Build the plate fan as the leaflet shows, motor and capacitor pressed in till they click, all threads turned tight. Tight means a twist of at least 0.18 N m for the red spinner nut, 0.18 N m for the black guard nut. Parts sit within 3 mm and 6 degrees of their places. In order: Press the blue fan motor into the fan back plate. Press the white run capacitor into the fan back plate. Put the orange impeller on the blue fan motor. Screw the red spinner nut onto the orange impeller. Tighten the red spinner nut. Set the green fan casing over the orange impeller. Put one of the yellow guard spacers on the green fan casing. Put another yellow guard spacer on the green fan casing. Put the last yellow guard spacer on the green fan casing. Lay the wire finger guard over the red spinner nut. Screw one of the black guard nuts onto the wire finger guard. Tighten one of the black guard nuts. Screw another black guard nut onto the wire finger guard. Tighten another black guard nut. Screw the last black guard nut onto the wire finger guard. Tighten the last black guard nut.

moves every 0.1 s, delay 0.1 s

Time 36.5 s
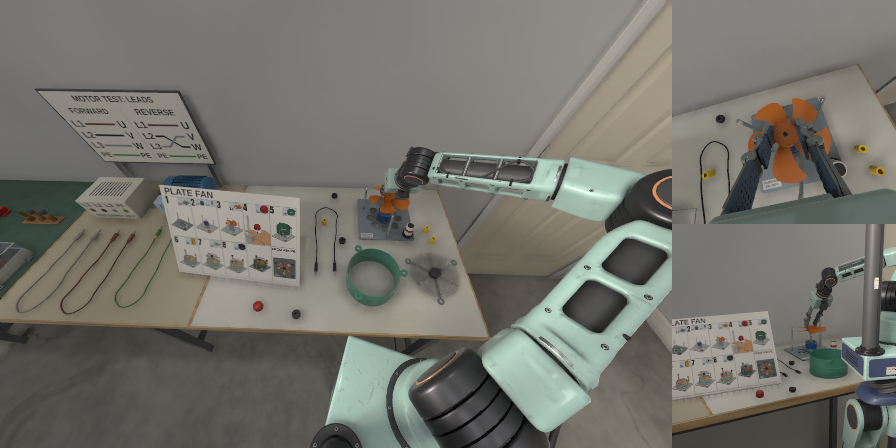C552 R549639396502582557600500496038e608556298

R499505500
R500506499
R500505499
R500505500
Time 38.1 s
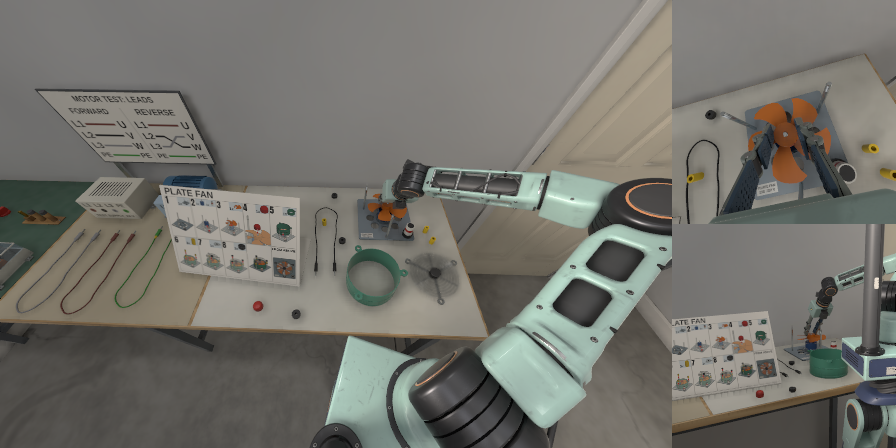C552 R549651396502582557600500496038e609563300

R500502500500500500500
hold
hold
hold
R498482497
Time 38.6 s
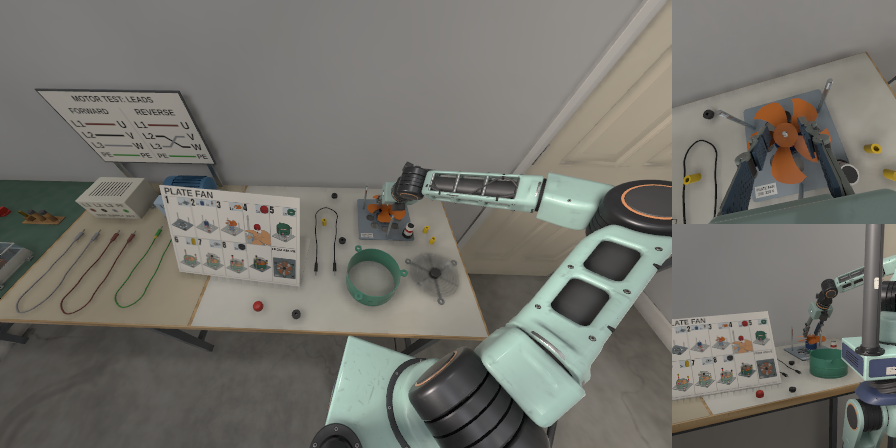C552 R550652396502582557600500496050e609564301

R495465491499499500500e498476489
R486461476496497500497e498472485
R478469462494496500497e497473485
R469479452493495500500e495476488
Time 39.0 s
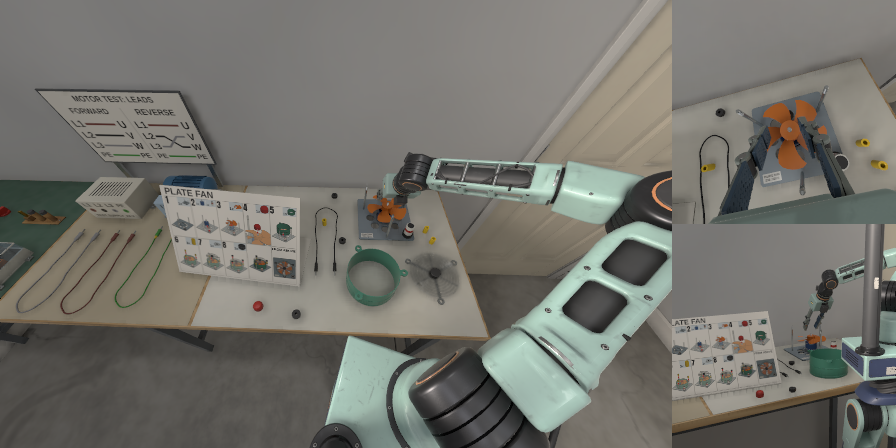C552 R546640391501583555600500498050e608555297

R463487447492494500500e492480493
R460494448491493499500e489484501
R458499449490492499500e486488508
R456502449489492499500e483491514
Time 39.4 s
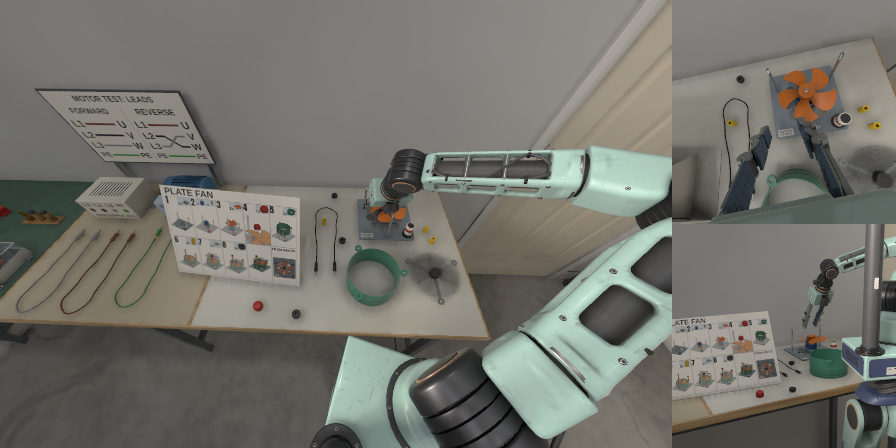C552 R531633369497589546600500506047e605546293

R455505451489492499500e478493520
R452507453489492499500e472495527
R450509455489491498500e467498532
R449510457490491498500e460502535
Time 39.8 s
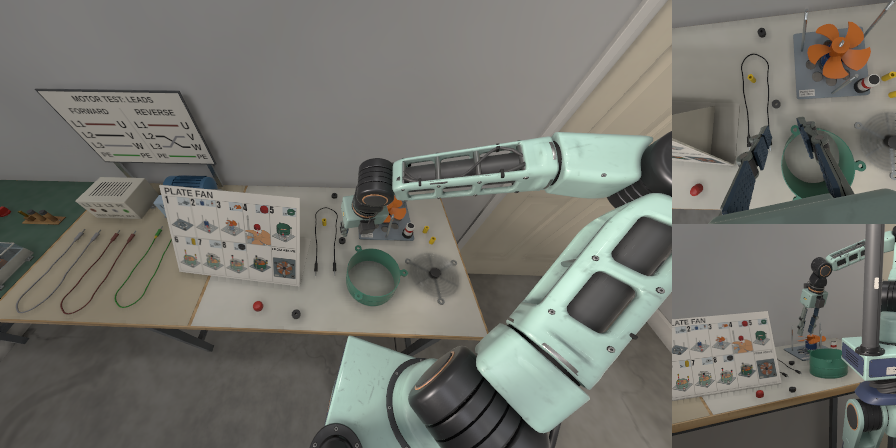C552 R511635348494595532598500518047e596542301

R449512459490492498500e455504535
R448513462490492498500e449507535
R447514465490492497500e445510534
R446515467491493497500e440514531
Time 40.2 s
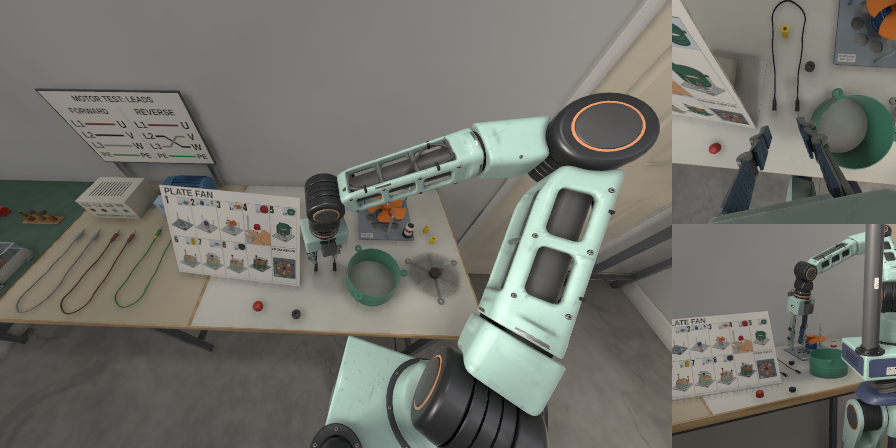C552 R488640330495598517595499531047e575543317

R444517469492493498500e437518527
R443518472493494498500e437520522
R443520475494495498500e435523516
R444523479496496499500e438525510
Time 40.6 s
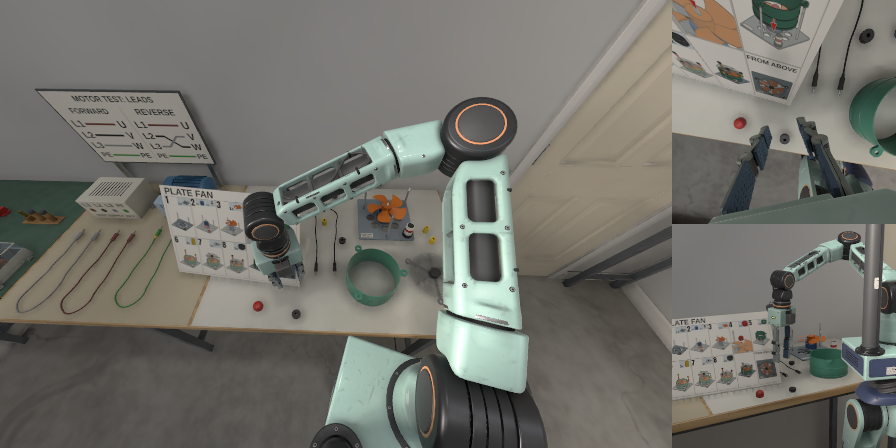C552 R464647316499600504592499540047e547550329

R448524483498498500500
R460522489499499501500
R475519495
R489511499
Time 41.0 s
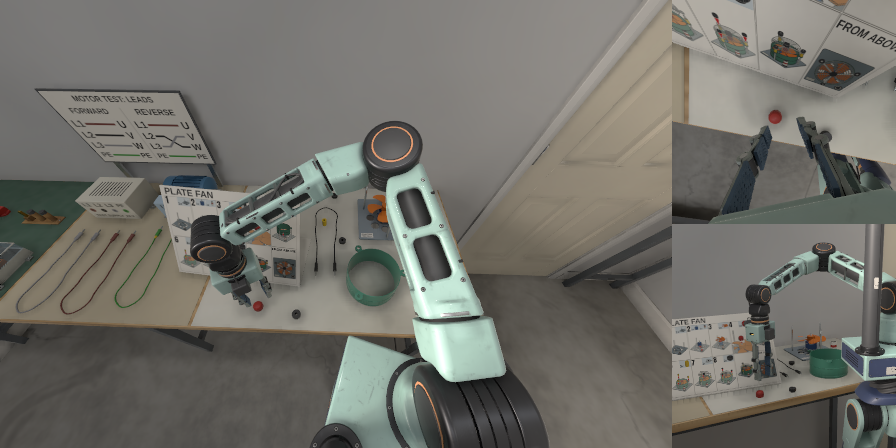C552 R442657309502600500590498544047e522560331

hold
hold
R500499501
R500501501
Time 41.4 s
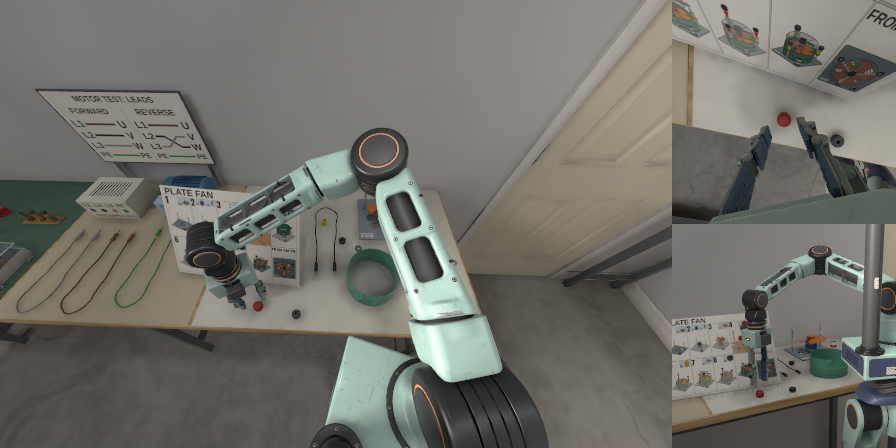C552 R439660308501600500590500544047e519562331

R500512501
R500523501500500501500e498515504
R499526501
R500520500
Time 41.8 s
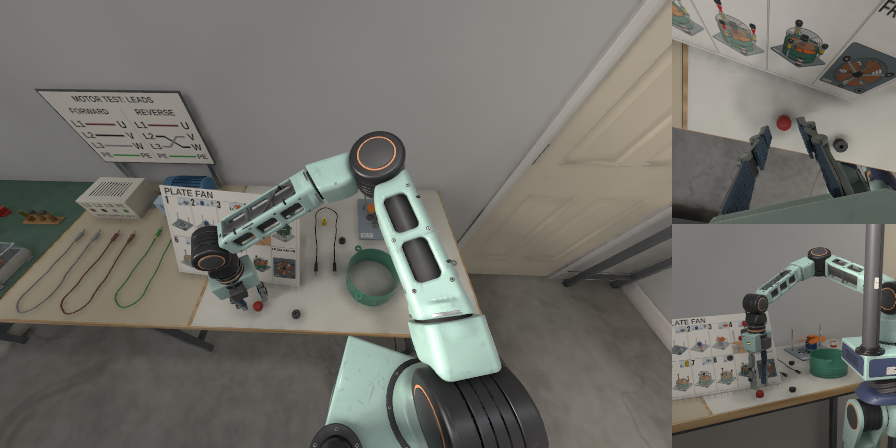C552 R439665309500600500590500544047e519565332

R500511500
hold
hold
R501500500501500500474
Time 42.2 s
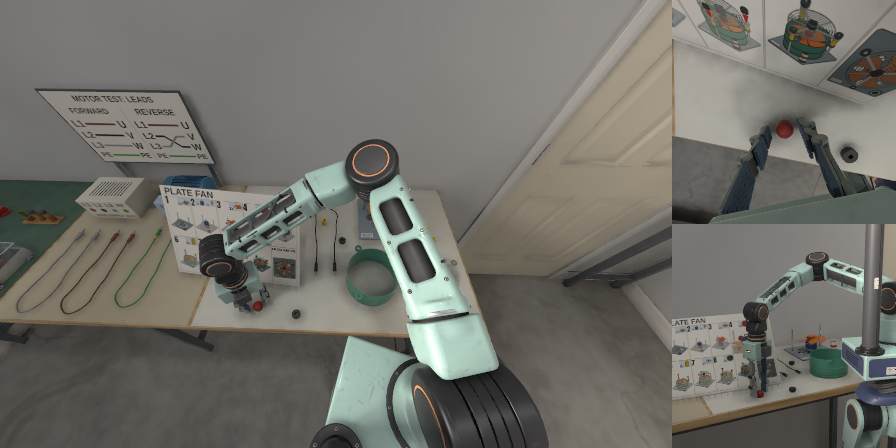C552 R439671309500600500590500544047e518568332

hold
hold
hold
hold
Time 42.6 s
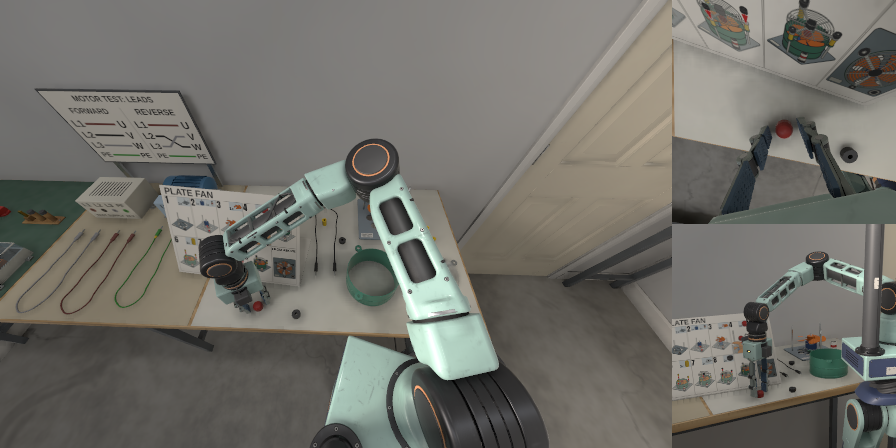C552 R439671309499600501590500544047e517567332

hold
hold
hold
hold
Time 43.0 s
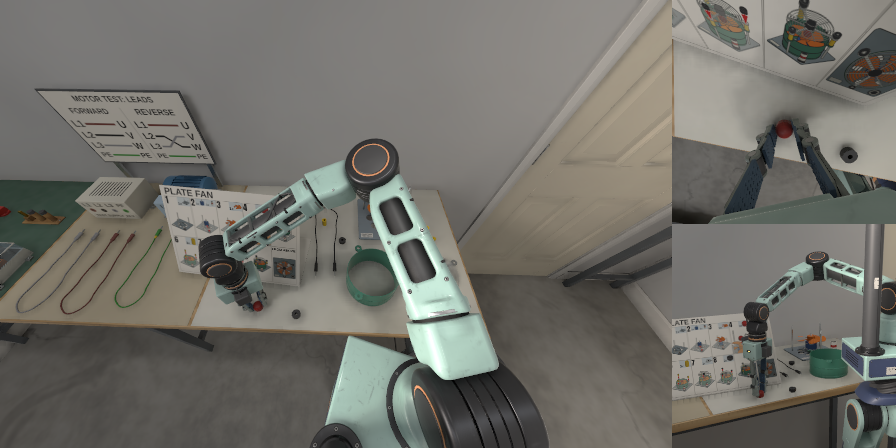C552 R439671309500600501590500544028e517567332

hold
R500500500500500500492
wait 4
R505484501
R513468503
R529463507e536477500
